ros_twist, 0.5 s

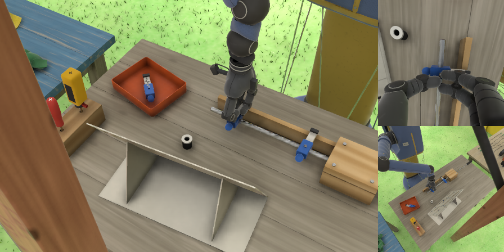R 711 -21 82, 0 0 -100, -99 -15 0, 0, tips 0 -12 158, 15 9 160, -15 6 159. Camera 1431 461 1043, -47 -44 -76, -65 76 -4

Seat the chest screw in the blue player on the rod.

twist: {linear: {x: 0.000, y: 0.002, z: -0.009}, angular: {x: 0.00, y: 0.00, z: 0.00}}
gripper: {position: 0.000}
thumb: {thumb_x: 0.000, thumb_y: 0.000, thumb_z: 0.000}
index: {index_x: 0.000, index_y: 0.000, index_z: 0.000}
middle: {middle_x: 0.000, middle_y: 0.000, middle_z: 0.000}
